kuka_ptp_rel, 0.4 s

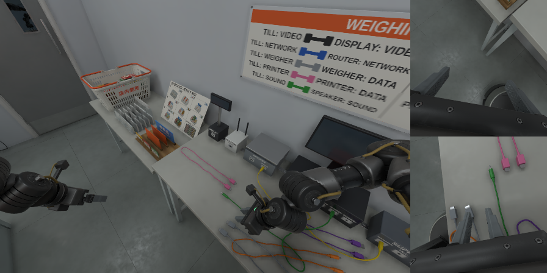R joints 75 37 -113 137 -46 -51 -60, 372 -134 71, 33 36 -87, 74 -68 0, 28. L joints 73 81 -89 132 -59 -27 -58, 414 424 137, 41 -8 -91, -17 -98 0, 110. Torso joints 781. Base. Head 0 42. Camera 134 1 684, 74 0 -67, 0 -100 0

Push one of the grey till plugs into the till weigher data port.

R: PTP_REL {A1 -4.51, A2 1.95, A3 0.94, A4 -0.06, A5 4.07, A6 0.78, A7 -12.24}
L: PTP_REL {A1 -0.12, A2 0.16, A3 -0.03, A4 -0.37, A5 0.39, A6 0.26, A7 -0.54}
